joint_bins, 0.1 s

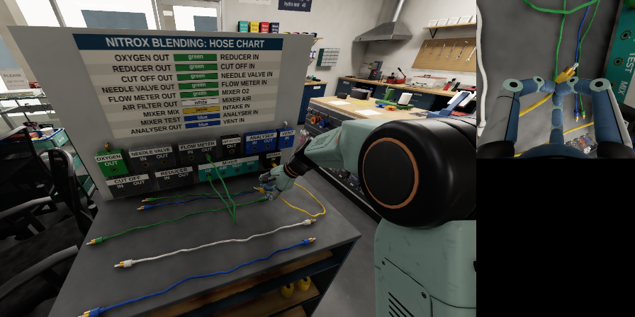R joints 20 12 100 41 48 -25, 525 -77 90, 38 32 -87, 89 -38 25, 2, tips 0 -9 133, 7 4 127, -6 8 134. Torso joints 149. Base. Head -17 32. Camera 69 183 562, 81 -25 -53, -30 -95 0

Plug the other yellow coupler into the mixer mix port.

125 129 127 123 120 147 0 128 129 127 128 128 128 129 127 127 128 128 128 128 128 128
